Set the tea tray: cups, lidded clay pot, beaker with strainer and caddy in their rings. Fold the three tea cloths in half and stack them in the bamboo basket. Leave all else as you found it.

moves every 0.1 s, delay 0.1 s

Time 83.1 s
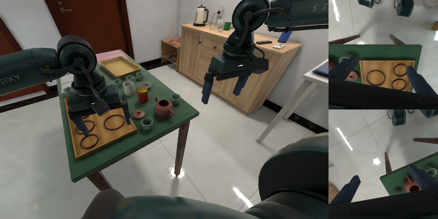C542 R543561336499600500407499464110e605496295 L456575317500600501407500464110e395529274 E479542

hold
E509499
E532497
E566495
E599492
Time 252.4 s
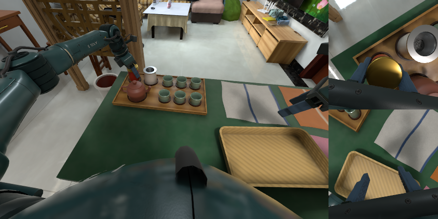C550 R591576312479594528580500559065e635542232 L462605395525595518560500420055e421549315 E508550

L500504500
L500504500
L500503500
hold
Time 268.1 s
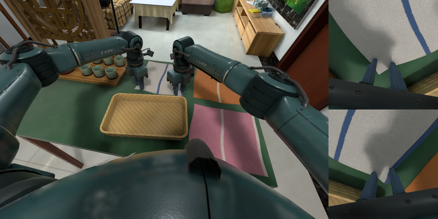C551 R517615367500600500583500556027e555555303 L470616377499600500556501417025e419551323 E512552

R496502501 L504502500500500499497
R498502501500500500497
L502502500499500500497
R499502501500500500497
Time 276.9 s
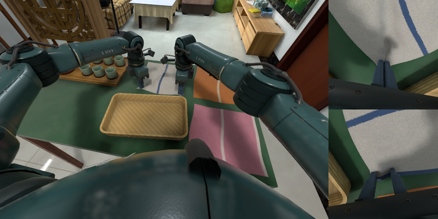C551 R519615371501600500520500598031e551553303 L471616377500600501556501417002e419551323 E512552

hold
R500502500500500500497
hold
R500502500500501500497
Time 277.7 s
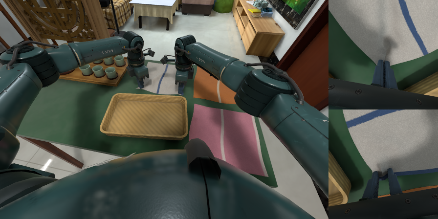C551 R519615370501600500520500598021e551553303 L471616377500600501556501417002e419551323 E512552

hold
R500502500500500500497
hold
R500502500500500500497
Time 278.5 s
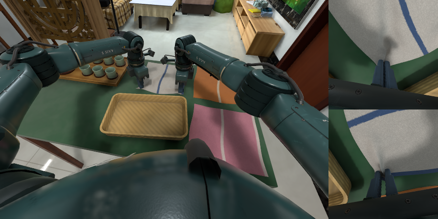C551 R519615370501600500520500598010e551553303 L471616377500600501556501417002e419551323 E512552

hold
R500502500500500500497
hold
hold
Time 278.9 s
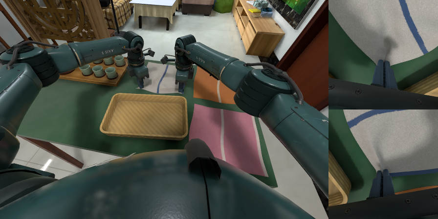C551 R519615370501600500520500598002e551553303 L471616377500600501556501417002e420551323 E512552

hold
hold
R500502500500500500508
hold
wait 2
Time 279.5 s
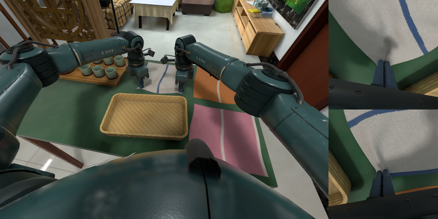C551 R519615370501600500520500598003e551553303 L471616377500600501556501417002e419551323 E512552

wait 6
R500500500 L500500500
R500498500 L500498500
R500493500 L501493500
R500488500 L501488499499500500500
R500484500500500501500 L500483499
R500482499 L499480499
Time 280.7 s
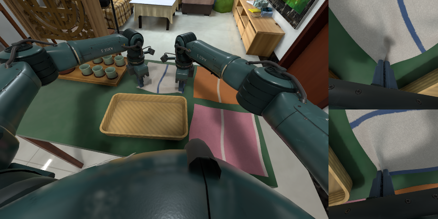C551 R519612370500600500520500598003e553551303 L471612377500600500556500417002e419549323 E512552

R500478498 L499476498500501500500
R500475496 L499474497
R500471496 L498470496
R500470495 L498469495
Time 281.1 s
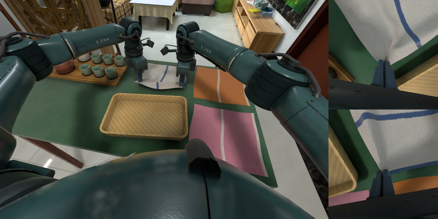C551 R519604369500600500520500598003e556548304 L471603376500600500555500417002e418546323 E512552

R500470495 L498468495
R500470495 L498468496
R500469495 L497468496
R500469494 L498468495
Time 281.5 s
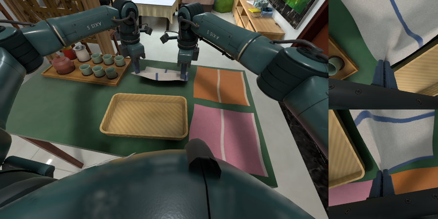C551 R519589367500600500520500598003e561540304 L470588374500600500555500417002e415539323 E512552

R500469494 L498468494
R500470494 L497468494
R499470493 L496469492499499500500
R499470492 L496470490e495483496
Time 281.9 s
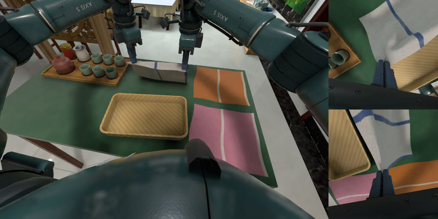C551 R519576364499600500520500598003e562534304 L469574371500600500555500417002e414533322 E512552

R499471489500499500500 L496471487500499500500e494484496
R498472487 L495471485500498500500e493483495
R498472486500498499500e506479497 L495472484e492480493
R497473486e506473495 L494472484500498501500e491478490
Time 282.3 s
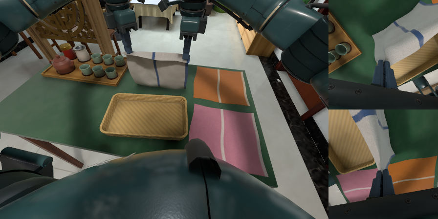C551 R518565360499600500519500598003e564530304 L468563367501600499557499418002e412528320 E512552

R498472486500499500500e506471493 L494473483e491475490
R498474485499499500500e505476493 L494475482500498501500e491475488
R497476482499498500500e506479493 L494479480499498500500e490481488
R496481480500498500500e509480493 L494484477499498500500e488486488
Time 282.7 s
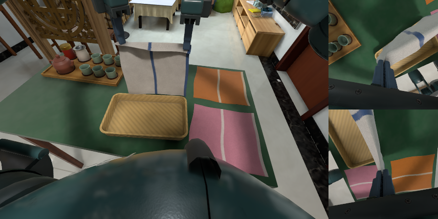C551 R516553354499600500516500599003e566519301 L465552359500600500559500419002e408518316 E512552

R496487478500498500500e512481492 L494492475e486489487
R497494476e512484492 L494497474500498501500e485493487
R496499475499499499500e512490493 L494501475
R496501476500498499500 L494502475499498500500
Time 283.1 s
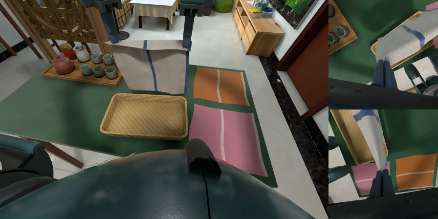C551 R514548345499600500514500599003e571511298 L463548349501600500560499420002e402514311 E512552

R496502476 L494502475
R496502476499499500500 L494502475500498501500
R496502475499499500500 L495502475
R496502475500498500500 L495502474499499501500
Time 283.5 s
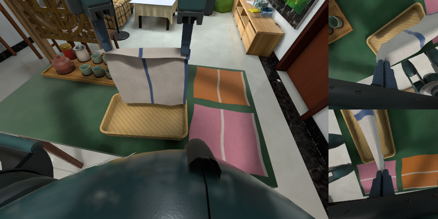C551 R512548333500600500511500599003e576509296 L461548337500600500563500422002e395515306 E512552

R496502476500498500500 L494502474499498500500
R496502476 L494502474
R496502476499499500500 L495502474
R496502476499498500500 L495502475499499501500
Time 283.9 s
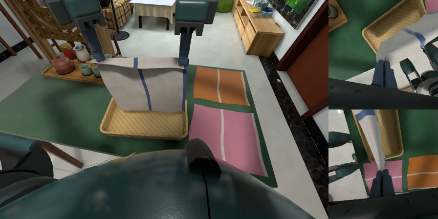C551 R510548324499600500509500600003e579509295 L459549328501600500564499423002e392516303 E512552

R496502478 L495502478499498501500
R497502481500499500500 L495502481
R498502487 L497501486500499500500
R499501492 L498501491
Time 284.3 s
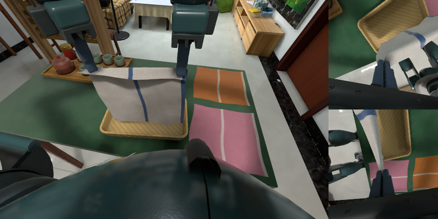C551 R509549314499600500507500600003e580508294 L457549318501600499566499424002e388517299 E512552

hold
hold
hold
hold
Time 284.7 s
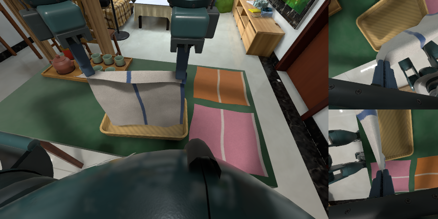C551 R508549313499600500507500600003e580508294 L457549316501600500566499425002e387517298 E512552

R500501499
hold
hold
hold
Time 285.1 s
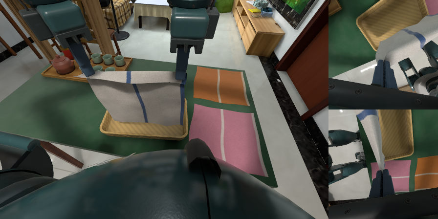C551 R508549312499600500507500600003e580508294 L457549316501600500566499425002e387517298 E512552

hold
hold
hold
hold
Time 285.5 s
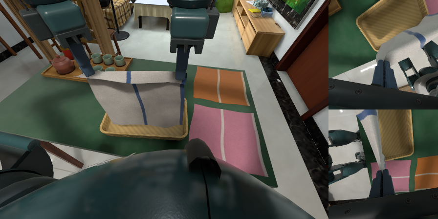C551 R508549312499600500507500600003e580508294 L457549316501600500566499425002e387517298 E512552

hold
hold
hold
hold
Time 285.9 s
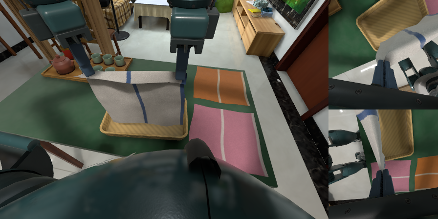C551 R508549312499600500507500600003e580508294 L457549316501600500566499425002e387517298 E512552

hold
hold
hold
hold
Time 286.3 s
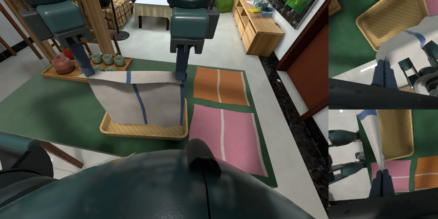C551 R508549312499600500507500600003e580508294 L457549316501600500566499425002e387517298 E512552

hold
hold
R500502501500499499500 L499502500
R500504500 L499504499
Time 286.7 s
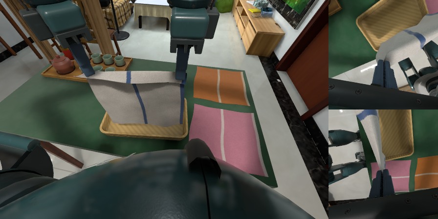C551 R508549312499600500507500600003e580508294 L457549316501600500566499425002e387517298 E512552

R499509499 L498508499
R499512499 L497511499500500501500e498501497
R498515499 L496513499
R498517499 L496514499
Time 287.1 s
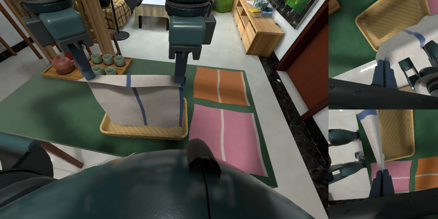C551 R508552312500600500506500600003e580509295 L456552315500600499566499425002e386518298 E512552

R498518499 L496515501
R498518499 L496515505
R499517501 L498512509500500501500
R500517504500499499500 L499510512
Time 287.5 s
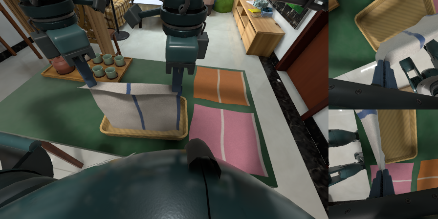C551 R507559312500600500507500600003e580512296 L455558316500600500566500425002e385520296 E512552

R501514510 L500510513
R501511513 L500512513
R501512513 L500512512
R502513513 L500512512
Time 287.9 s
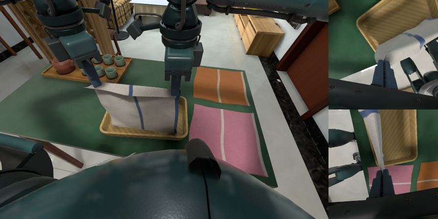C551 R506564315500600500506500600003e579515297 L455562321500600499566500425002e385522298 E512552

R502513512 L500512512
R501513512 L500512512
R501514512 L500512511
R502514513 L500512512
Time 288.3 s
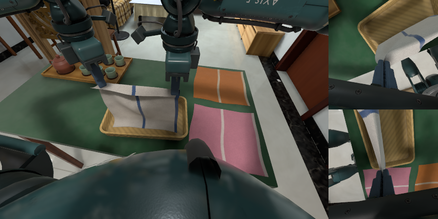C551 R507569320500600500506500600003e579518298 L456567325500600499566500425002e386523300 E512552

R502514512 L500512512
R502514512 L500512512
R502513512 L500512511
R501513513 L500513512
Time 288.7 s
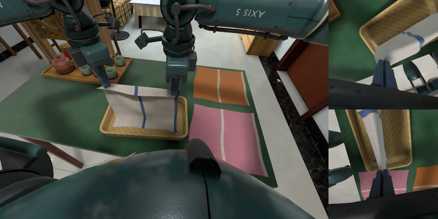C551 R507574325500600500506500600003e578521300 L456571330500600499566500425002e387525301 E512552

R501514512 L500512512
R502514512500500499500 L500512512
R502514512 L500512511e504500504
R502513513 L500512511
